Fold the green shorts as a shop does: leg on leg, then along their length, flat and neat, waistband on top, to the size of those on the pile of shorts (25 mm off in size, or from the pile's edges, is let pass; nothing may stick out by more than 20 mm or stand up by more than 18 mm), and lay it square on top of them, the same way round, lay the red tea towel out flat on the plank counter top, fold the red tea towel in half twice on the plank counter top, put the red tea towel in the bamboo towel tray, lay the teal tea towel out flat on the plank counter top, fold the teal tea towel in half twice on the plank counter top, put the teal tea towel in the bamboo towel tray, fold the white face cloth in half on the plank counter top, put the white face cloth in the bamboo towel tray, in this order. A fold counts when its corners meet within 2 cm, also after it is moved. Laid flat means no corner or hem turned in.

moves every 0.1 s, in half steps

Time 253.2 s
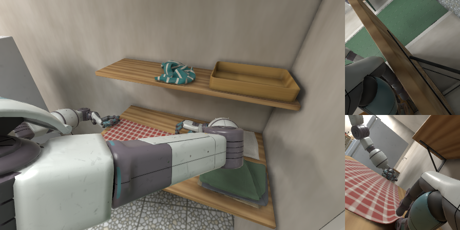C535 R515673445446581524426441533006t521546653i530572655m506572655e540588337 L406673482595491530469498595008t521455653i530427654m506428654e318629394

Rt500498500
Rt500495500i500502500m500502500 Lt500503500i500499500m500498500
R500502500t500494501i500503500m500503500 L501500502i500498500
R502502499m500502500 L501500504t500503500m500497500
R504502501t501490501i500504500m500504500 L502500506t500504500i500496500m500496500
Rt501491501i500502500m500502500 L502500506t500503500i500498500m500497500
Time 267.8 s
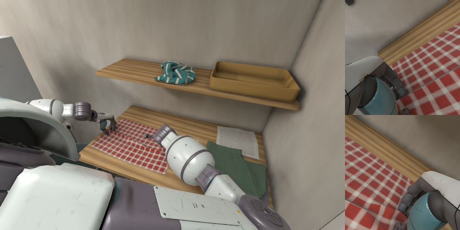C535 R501675413501600502537498593025t522538652i529581653m506585654e550607288 L401677454501600502462502407028t522464651i530417653m506414654e281607392

Rt500501500i500500501 Lt500496500i500502500m500502500
Rt500502500i500499500m500498500 Li500502500m500502500
Rt501505499i500497500m500497500 Lt500496500i500503500m500503500
Rt501506499 Li500503500m500503500
Rt501506499i500497500m500498500 Lt500496500i500503500m500503500
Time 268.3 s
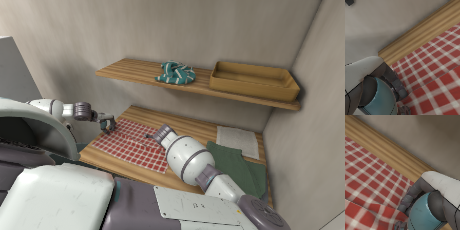C535 R501675413501600502537498593018t522541652i529578654m506581654e549607288 L401677454501600502462502407019t522459651i530421653m506418654e281607391

Rt500505499i500497499m500498499 Li500503500m500503500
Lt500496499i500503499
Ri500498500m500498500 Lt500496499i500503499m500503500
Rt500502500 Lt500496499
Ri500498500m500498500
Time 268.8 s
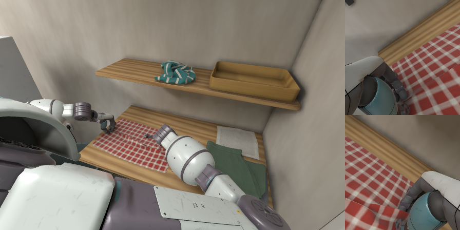C535 R501675413501600502537497593010t522546651i529574653m506579653e549607288 L401677454501600502462502407010t522454651i530426653m506422654e281607391

Rt500502500m500498500 Li500502500m500502500
Rt500502500i500498500m500498500
Rt500502500i500498500m500498500 Lt500498500
Rt500502500i500498500 Li500501500m500501500
Rt500502499i500498499m500498500 Lt500498500i500501500m500502500
Rt500503499i500498499m500498500 Lt500498500i500502500
Ri500498500
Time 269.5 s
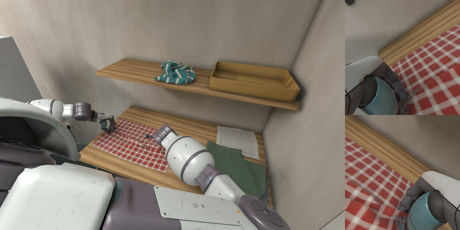C535 R501675413501600502537497593004t523549651i529571653m506575653e549607288 L401677454501600502462502407006t522452651i530427653m506424654e280607391

Lt500497500i500503500m500502500
hold
Ri500498500m500499500 Lt500496499i500503499m500502499
Rm500498500 Li500504499m500502499
Rt500503500 Lt500496499
hold
Ri500498499 Lm500501500
Rt500504499i500497499m500498500 Lt500496499i500504499
Lm500501500
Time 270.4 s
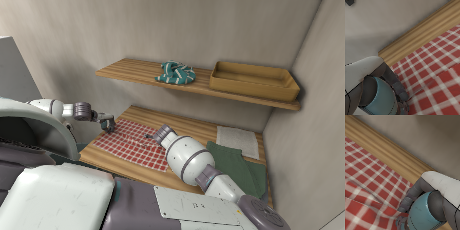C535 R502675413501600502537497593001t523550651i529570653m506573654e549607288 L401677454501600502462502407002t522451652i530429654m506428653e280607391

Lm500502500
Lt500495499
Rt500504499m500498499 L501502502i500504499
L501500502498500501500i500505499
Ri500496499 L501498504496500501500
L501496504496500501500t500497499i500504499
L502496506496500501500t500499499i500503499
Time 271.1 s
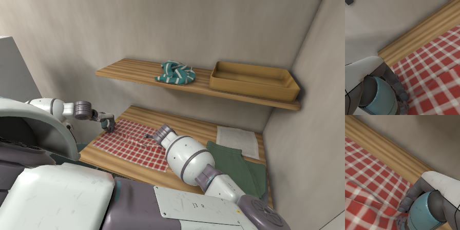C535 R502675413501600502537497593000t522550651i529570653m506572653e549607288 L401676454500600500462501407000t522449652i530430654m506429653e281606392

L502496506t500502501i500501500m500500501
L503498508t499509501i500495500m500495501
L505498509t499507502i500497501m500498501
L505500509t499508501i500494501m500496501
L505500509t500502500i500499500m500499500
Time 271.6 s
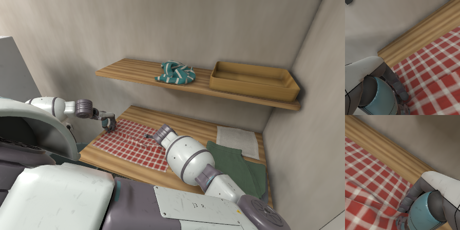C535 R502675413501600502537497593000t522550651i529570653m506572653e549607288 L402675456500600499462499407011t521458653i530426655m506426655e282606393

L505500509t500504500i500496500m500496500
L503498509t501500500i499500500m500500499
L503500508t500503500i500497500m500497500
Lt500506500i500494500m500494500
L501504502t500510500i500491500m500491500
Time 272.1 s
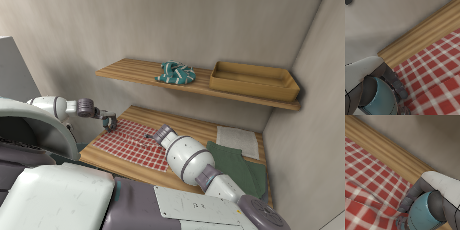C535 R502675413501600502537497593000t522550651i529570653m506572653e549607288 L403675458500600499462499407020t521462653i530422654m506421654e284606394

L501508502i500493500m500493500
L500510500
L500510500t500501500
L500508500
hold
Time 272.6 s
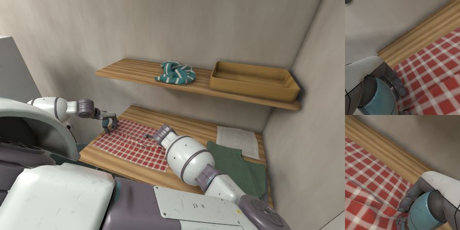C535 R502675413501600502537497593000t522550651i529570654m506572653e549607288 L403676458500600499462500407034t521469653i530416654m506415654e284607394

R501504502
Li500499500
hold
Lt501499500
Lt501494499i500503500m500501500
Lt501490498i500506499m500503499
Lt501489498i500507499
Lm500503499
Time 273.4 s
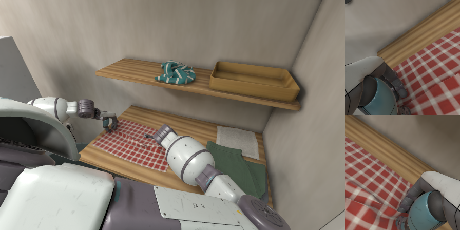C535 R502675413501600502537498593000t522550652i529570653m506572653e549607288 L403677458500600500462500407020t522459651i530421653m506417653e284607394

Lm500502500
Lt500497500i500503500m500503500
Lt500497500
Lt500496500i500504500m500503500
Lt500496499i500504499m500503500
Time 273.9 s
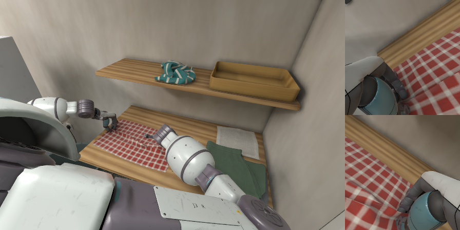C535 R502675413501600502537498593000t522550652i529570653m506572653e549607288 L403677458500600500462500407012t522455651i530423654m506421653e284607394

Lt500496499i500505499m500503500
Li500504499m500503500
Lt500498500
Lt500498500i500502500
Lt500498500i500502500m500501500
Lt500497500i500503500m500502500
hold
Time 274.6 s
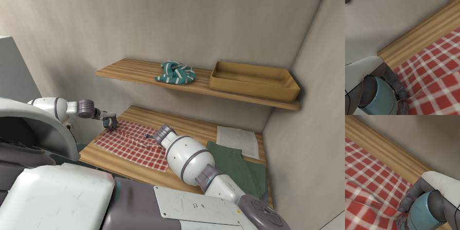C535 R502675413501600502537498593000t522550652i529570653m506572653e549607288 L403677458500600500462500407003t523451651i530428653m506426653e284607394

Lt500497499i500503499
Lt500497499i500504499m500502500
hold
hold
Lt500497499m500501500
Li500504499
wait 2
R500496500 L497498499t500496499m500501500
R500488500 L497488499501500502500
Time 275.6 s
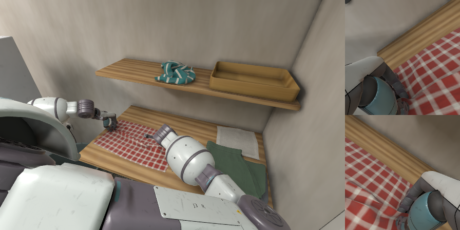C535 R501675413501600502537498593000t522550652i529570654m506572653e550607288 L403677458500600499462500407000t523450651i530430653m506429653e284607394

R501476502 L498476501503500501500
R501466502t500505499 L500464500504500499500i500504499e491482505
R501458502 L499458498m500501500
R500456500502500499500i500496499 L499452496504500499500t500496499
R500454500504500499500t500505498m500498500 L498452494506498498500
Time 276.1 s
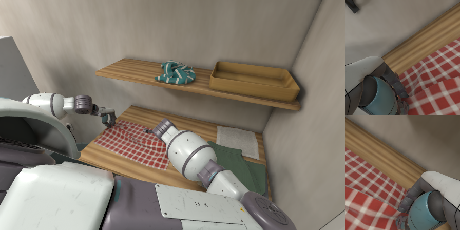C535 R502666414501600503537497593000t522551652i529570654m506571653e551604288 L403667458501600502462502407000t523450651i530430653m506430653e282603395

R500454500508498497500i500495498 L498452494508498497500i499505499
R503452501509498497500 L497452492509498497500t500495499
R503454501509496497500e513478494 L497452491509498497500m500501500
R503452503508496497500 L495454487509498497500i500505498m500502499e485484499
R503452503508498497500 L495454487508498497500t500494498i500506498
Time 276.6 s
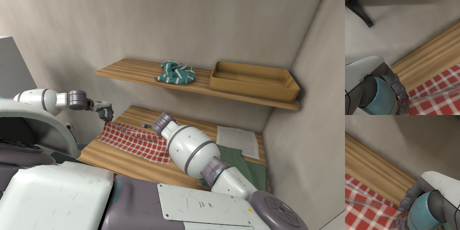C535 R502654414504599510535489593000t522551651i529570654m506570653e554599286 L402655456504599511464511407000t522450651i529430654m506430653e278600394

R503452503509498497500 L495452487508496497500
R501456504509498497500 L495454485508496497500
R503458503508498497500 L495458485508498497500
R503460503508498497500 L495464485508498497500
R503470503506498498500 L496474489506498498500
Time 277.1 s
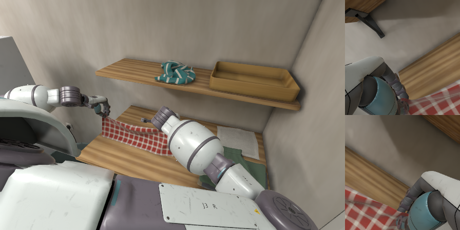C535 R503642415506598518533481592000t522551651i529570654m506569653e556595284 L401643453506598518467519407000t522449651i529430654m506430653e274598392

R503480501504498499500 L499480490504500499500
R501490502 L499490496
hold
hold
hold
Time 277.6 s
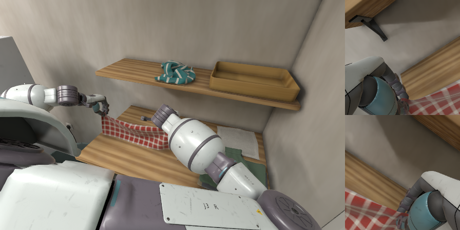C535 R503639416507598520532479592000t522551651i529570654m506569653e556594284 L400640451507598519467521408000t522449651i529430654m506430653e273597392

hold
hold
hold
hold
hold
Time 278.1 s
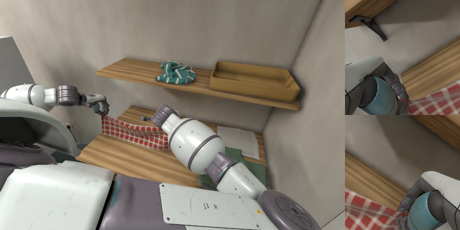C535 R503639416507598520532479592000t522551651i529570654m506569653e556594284 L400640451507598519467520408000t522449651i529430654m506430653e273597392

hold
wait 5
R500504494504500499500 L498502494504500499500
R499506485506500498500 L495506487506500498500
R496510476509500497500 L491510480509500497500
R496512472513500495500 L487514475513500495500e477502476
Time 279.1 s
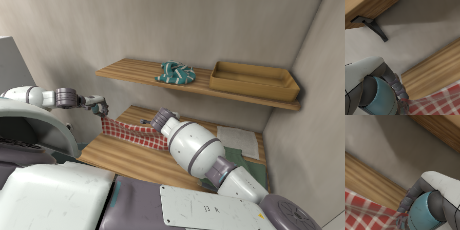C535 R503640414508597523532475592000t522551651i529570654m506569653e556594281 L400641450508597523468524409000t522449651i529430654m506430653e272598390

R493522468515500495500 L488522470515500495500
R491524469517500494500 L489522470517500494500
R489528470517500494500e498504463 L489528470517500494500
R489528470517500494500 L489528470517500494500
R490530472517500494500 L489532470517500494500
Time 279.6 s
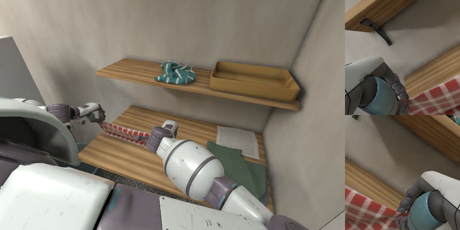C535 R501646406513592537530461587000t522551651i529570654m506569653e556595270 L397647442513592537470539413000t522449651i529430654m506430653e266601382

R490534472517500494500 L490532472517500494500
R490534472517500494500 L490532472517500494500
R490534472517500494500 L490534472517500494500
R490532472517502494500 L490534472517500494500e490518472
R490532472517502494500 L491534474517500494500
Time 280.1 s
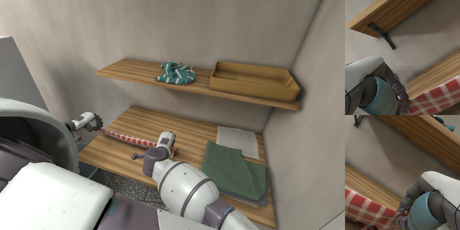C535 R499654399517584551528446580000t522551651i529570654m506569653e553600262 L394655435518585550472553420000t522449651i529430654m506430653e262606373

R490532472515500495500 L491532474517500494500
R490532472515500495500 L490532472515500495500
R490532472515500495500 L490532472515500495500
R490534472515500495500e486518479 L490532472515500495500
R490532472515500495500e487518481 L490532472515500495500
